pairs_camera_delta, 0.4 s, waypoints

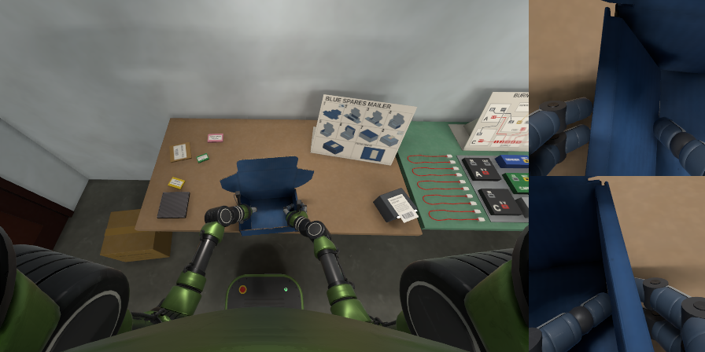R 142 137 989, 8 -32 94, 100 -1 -9, 3, tips 0 -11 142, 12 9 146, -12 10 146. L -100 153 970, -6 7 100, 99 -8 6, 47, tips 0 37 146, 12 -27 147, -12 -27 147. Base. Head 0 60. Camera 1771, 0 -50 -87

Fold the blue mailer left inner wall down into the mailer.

R: position x=+0 y=+5 z=+5 rotation rx=+1.1 ry=-1.1 rz=-0.3 grip=-3 thumb thumb_x=+0 thumb_y=+14 thumb_z=-6 index index_x=+0 index_y=-17 index_z=-7 middle middle_x=+0 middle_y=-16 middle_z=-7 | L: position x=-2 y=-1 z=+7 rotation rx=+1.7 ry=-0.4 rz=+0.3 grip=-22 thumb thumb_x=+0 thumb_y=-7 thumb_z=-2 index index_x=+0 index_y=+4 index_z=-1 middle middle_x=+0 middle_y=+4 middle_z=-1 | base forward=+0 left=+0 turn_left=+0.0
